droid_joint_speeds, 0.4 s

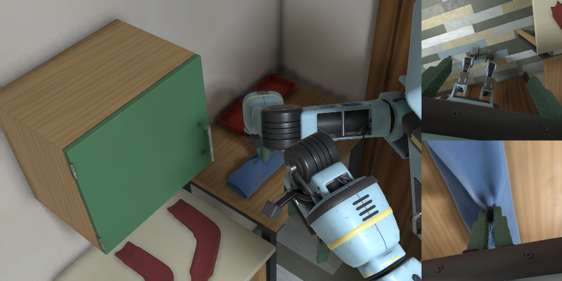R joints 113 5 119 107 89 58 44, 292 -566 65, -1 -1 -100, -45 89 0, 9. L joints 118 1 -67 75 99 -116 79, 431 -31 414, -1 0 -100, 0 -100 0, 110. Torso joints 491. Base. Camera 747 514 1266, -19 -70 -69, -94 34 -8

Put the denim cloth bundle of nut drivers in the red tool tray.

[-0.10, 0.05, 0.08, -0.06, 0.10, -0.05, -0.04, 0.93, 0.00, 0.00, 0.00, 0.00, 0.00, 0.00, 0.00, 0.00, 0.000, 0.000, 0.000, 0.000]
